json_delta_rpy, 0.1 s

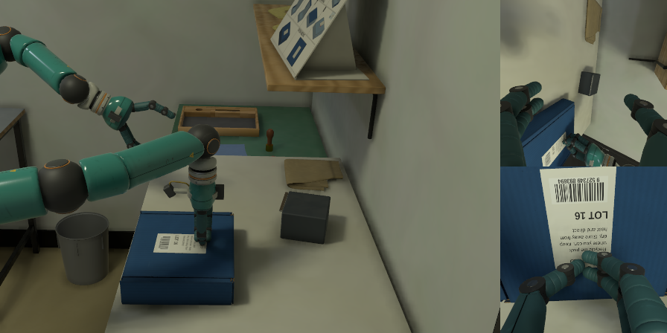R 649 -104 76, 0 0 -100, 22 98 0, 0, tips 0 -7 144, 12 6 145, -12 6 145. L 590 210 204, 85 -20 -49, 48 -11 87, 105, tips 0 62 145, 12 -61 146, -12 -61 147. Base. Camera 461 -1156 765, 24 87 -43, 97 -25 4

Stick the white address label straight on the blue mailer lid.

{"right": {"grip": 0.02}}
